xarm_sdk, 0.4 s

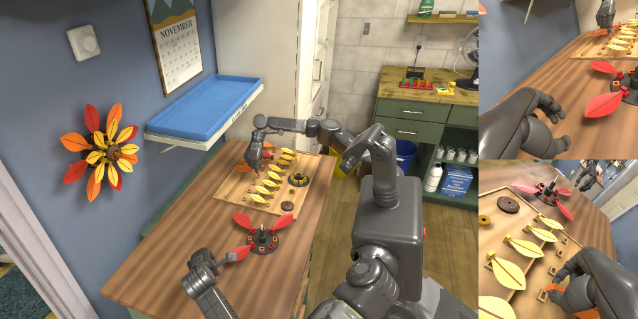R 605 -299 58, 0 0 -100, -2 100 0, 0, tips 15 36 124, 17 57 126, 6 44 64, -10 41 57, -21 41 52. L 533 248 64, -8 -37 -93, -78 60 -17, 26, tips 15 -26 124, 24 -68 126, 6 -67 125, -10 -40 66, -21 -39 60. Base. Camera 145 752 920, 38 -73 -57, -90 -42 -6
right.set_servo_cartesian([604.6, -299.3, 58.3, -179.7, -0.2, -179.0])
right.set_gripper_position(0)
right.move_thumb(14.9, 36.3, 124.3)
right.move_index(16.9, 57.2, 125.6)
right.move_middle(6.5, 43.9, 63.5)
right.move_ring(-10.0, 41.4, 57.0)
right.move_little(-21.4, 40.6, 51.5)
left.set_servo_cartesian([533.2, 247.7, 63.6, -169.6, -19.8, -131.2])
left.set_gripper_position(233)
left.move_thumb(15.0, -26.1, 124.5)
left.move_index(23.5, -67.5, 125.7)
left.move_middle(6.2, -67.4, 125.1)
left.move_ring(-9.7, -40.0, 66.3)
left.move_little(-21.3, -39.1, 59.7)
base.move(0.0, 0.0, 0.0)

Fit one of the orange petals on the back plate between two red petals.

right.set_servo_cartesian([604.3, -200.0, 75.5, -179.8, 1.7, -174.4])
right.move_thumb(16.1, 50.7, 119.1)
right.move_index(18.0, 43.3, 120.3)
right.move_middle(6.5, 44.9, 62.2)
right.move_ring(-10.1, 42.5, 55.9)
right.move_little(-21.3, 41.2, 50.9)
left.set_servo_cartesian([533.4, 248.2, 63.2, -169.6, -19.8, -131.2])
left.set_gripper_position(235)
left.move_thumb(15.2, -26.5, 124.1)
left.move_index(23.6, -67.6, 126.0)
left.move_middle(6.2, -67.5, 125.1)
left.move_ring(-9.7, -40.0, 66.6)
left.move_little(-21.0, -39.3, 59.8)
base.move(0.1, 0.0, 0.0)
